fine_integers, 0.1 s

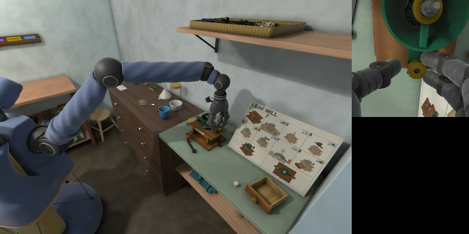R 261 -1110 130, 4 -4 -100, 72 -69 5, 28, tips 0 -24 176, 15 23 178, -15 29 179. Base. Camera -511 -1015 699, 82 14 -56, 16 -99 -2
26091,-110987,12980,28411,12220,339,2777,0,-2401,17595,1517,2327,17756,-1517,2924,17903,0,0,0

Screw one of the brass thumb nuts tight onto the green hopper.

25139,-112513,12865,28460,12211,329,2593,0,-2511,17624,1517,2285,17741,-1517,2192,17795,8,11,11
